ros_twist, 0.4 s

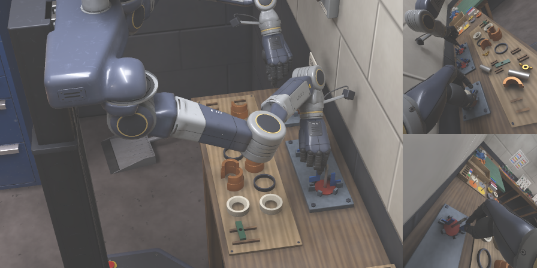R 546 -119 81, -1 -8 -100, -8 -99 8, 0, tips 15 39 124, 16 53 126, 7 44 67, -10 41 59, -21 40 54. L 501 239 120, 1 0 -100, -11 99 0, 4, tips 15 -33 125, 15 -61 126, 7 -44 74, -10 -40 66, -21 -39 60. Base. Camera 112 -1357 1299, 8 76 -64, 99 -14 -5

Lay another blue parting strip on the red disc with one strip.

right_twist: {linear: {x: 0.003, y: -0.003, z: -0.004}, angular: {x: -0.01, y: -0.01, z: -0.02}}
right_gripper: {position: 0.000}
right_thumb: {thumb_x: 0.000, thumb_y: 0.000, thumb_z: 0.000}
right_index: {index_x: 0.000, index_y: 0.000, index_z: 0.000}
right_middle: {middle_x: 0.000, middle_y: 0.000, middle_z: 0.000}
right_ring: {ring_x: 0.000, ring_y: 0.000, ring_z: 0.000}
right_little: {little_x: 0.000, little_y: 0.000, little_z: 0.000}
left_twist: {linear: {x: 0.000, y: 0.000, z: 0.000}, angular: {x: 0.00, y: 0.00, z: 0.00}}
left_gripper: {position: 0.005}
left_thumb: {thumb_x: 0.000, thumb_y: 0.000, thumb_z: 0.000}
left_index: {index_x: 0.000, index_y: 0.000, index_z: 0.000}
left_middle: {middle_x: 0.000, middle_y: 0.000, middle_z: 0.000}
left_ring: {ring_x: 0.000, ring_y: 0.000, ring_z: 0.000}
left_little: {little_x: 0.000, little_y: 0.000, little_z: 0.000}
cmd_vel: {linear: {x: 0.000, y: 0.000}, angular: {z: 0.000}}
